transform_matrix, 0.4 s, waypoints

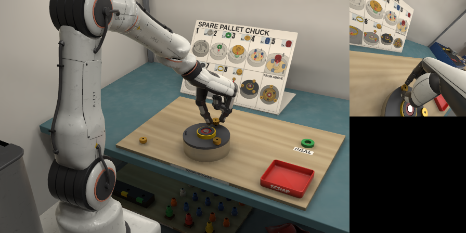R 614 -37 94, 0 0 -100, 73 -68 0, 9, tips 21 44 176, 22 87 178, 10 64 90, -15 61 80, -31 59 73. Base. Camera -450 -595 776, 72 49 -49, 53 -85 -6
matrix: 0.684 0.730 -0.001 0.614 0.730 -0.684 -0.001 -0.037 -0.001 0.000 -1.000 0.094; gripper: 0.009; thumb: 0.021 0.044 0.176; index: 0.022 0.087 0.178; middle: 0.010 0.064 0.090; ring: -0.015 0.061 0.080; little: -0.031 0.059 0.073
base: 0.000 0.000 0.000

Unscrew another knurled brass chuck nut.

matrix: 0.686 0.728 -0.003 0.614 0.728 -0.686 0.000 -0.037 -0.002 -0.002 -1.000 0.103; gripper: 0.005; thumb: 0.021 0.047 0.175; index: 0.022 0.083 0.177; middle: 0.009 0.063 0.095; ring: -0.015 0.059 0.084; little: -0.030 0.057 0.076
